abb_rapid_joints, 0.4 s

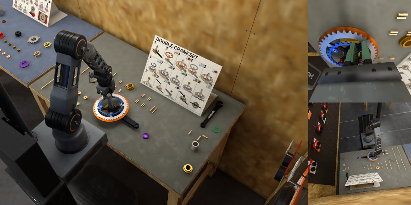R joints -13 25 131 0 24 -86, 386 76 74, 0 0 -100, 99 16 0, 14. Torso joints 584. Base. Camera -302 -723 1273, 51 36 -78, 58 -82 0
MoveAbsJ [-13.1,25.2,131.0,0.1,23.6,-86.0], vmax, fine, tool0;
g_MoveTo 14.4;
Set_torso [584.0];
Set_base [0.0,0.0,0.0];

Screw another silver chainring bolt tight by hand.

MoveAbsJ [-12.8,25.6,130.3,0.0,23.9,-70.1], vmax, fine, tool0;
g_MoveTo 0.4;
Set_base [-0.2,0.0,0.0];
